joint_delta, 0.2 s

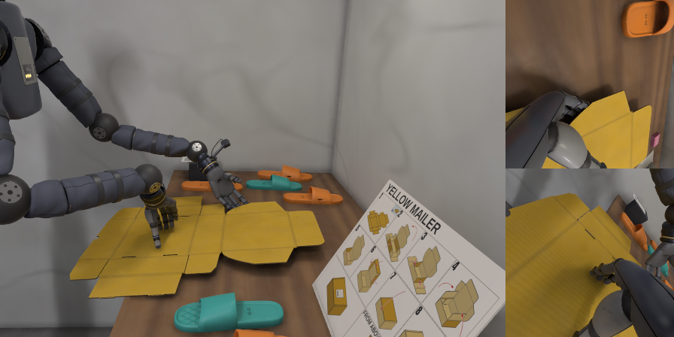R joints 14 29 -38 96 56 -59 -58, 441 -102 20, 16 -2 -99, 12 99 0, 96, tips 15 -12 123, 21 106 124, 4 106 125, -13 107 122, -28 104 102. L joints 34 4 -19 48 52 -41 94, 702 47 74, 45 -89 -11, -33 -28 90, 96, tips 15 12 123, 21 -105 124, 4 -106 125, -13 -107 122, -28 -103 103. Torso joints 818. Base. Camera 437 -1201 529, 22 94 -28, 98 -22 4

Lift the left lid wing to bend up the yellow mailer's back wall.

R499493495474502515482500t500500500i500500500m500500500 L503499501491506504491500t500500500i500500500l500499499
